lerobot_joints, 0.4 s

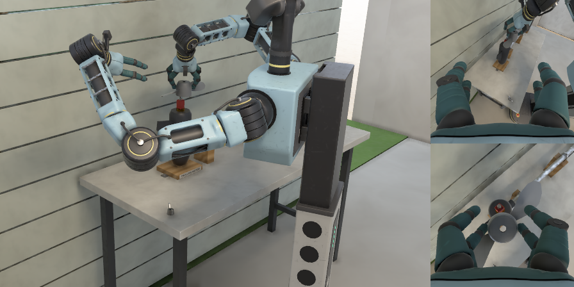R joints 128 44 -112 114 -91 104 34, 465 -259 373, 25 -49 -83, -89 -45 0, 71, tips 19 -43 131, 19 44 131, -19 35 133, -19 -34 132. L joints 69 40 -30 90 -66 89 -117, 500 111 488, 4 -87 -48, -98 -12 14, 112, tips 19 66 131, 19 -66 131, -19 -66 131, -19 66 131. Torso joints 701. Base. Camera -289 1457 905, 32 -87 -38, -93 -35 4
{"right_j1.pos": 128.1, "right_j2.pos": 44.4, "right_j3.pos": -112.5, "right_j4.pos": 113.9, "right_j5.pos": -91.3, "right_j6.pos": 104.4, "right_j7.pos": 33.6, "right_grip.pos": 63, "right_thumb_x.pos": 18.6, "right_thumb_y.pos": -43.1, "right_thumb_z.pos": 131.4, "right_index_x.pos": 18.6, "right_index_y.pos": 43.7, "right_index_z.pos": 131.3, "right_middle_x.pos": -18.6, "right_middle_y.pos": 35.0, "right_middle_z.pos": 133.0, "right_ring_x.pos": -18.6, "right_ring_y.pos": -33.6, "right_ring_z.pos": 132.4, "left_j1.pos": 68.6, "left_j2.pos": 40.2, "left_j3.pos": -29.7, "left_j4.pos": 90.4, "left_j5.pos": -66.3, "left_j6.pos": 88.8, "left_j7.pos": -117.4, "left_grip.pos": 100, "left_thumb_x.pos": 18.6, "left_thumb_y.pos": 66.1, "left_thumb_z.pos": 131.0, "left_index_x.pos": 18.6, "left_index_y.pos": -66.2, "left_index_z.pos": 131.0, "left_middle_x.pos": -18.6, "left_middle_y.pos": -66.2, "left_middle_z.pos": 131.0, "left_ring_x.pos": -18.6, "left_ring_y.pos": 66.2, "left_ring_z.pos": 131.0, "t1.pos": 701.2, "forward.pos": 0.0, "left.pos": 0.0, "turn_left.pos": 0.0}

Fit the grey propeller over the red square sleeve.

{"right_j1.pos": 127.6, "right_j2.pos": 46.2, "right_j3.pos": -113.6, "right_j4.pos": 111.7, "right_j5.pos": -93.7, "right_j6.pos": 103.3, "right_j7.pos": 29.9, "right_grip.pos": 63, "right_thumb_x.pos": 18.6, "right_thumb_y.pos": -43.5, "right_thumb_z.pos": 131.5, "right_index_x.pos": 18.6, "right_index_y.pos": 43.5, "right_index_z.pos": 131.4, "right_middle_x.pos": -18.6, "right_middle_y.pos": 19.2, "right_middle_z.pos": 130.9, "right_ring_x.pos": -18.6, "right_ring_y.pos": -17.6, "right_ring_z.pos": 129.9, "left_j1.pos": 68.6, "left_j2.pos": 40.2, "left_j3.pos": -29.7, "left_j4.pos": 90.4, "left_j5.pos": -66.3, "left_j6.pos": 88.8, "left_j7.pos": -117.4, "left_grip.pos": 100, "left_thumb_x.pos": 18.6, "left_thumb_y.pos": 66.1, "left_thumb_z.pos": 131.0, "left_index_x.pos": 18.6, "left_index_y.pos": -66.2, "left_index_z.pos": 131.0, "left_middle_x.pos": -18.6, "left_middle_y.pos": -66.2, "left_middle_z.pos": 131.0, "left_ring_x.pos": -18.6, "left_ring_y.pos": 66.2, "left_ring_z.pos": 131.0, "t1.pos": 701.2, "forward.pos": 0.0, "left.pos": 0.0, "turn_left.pos": 0.0}
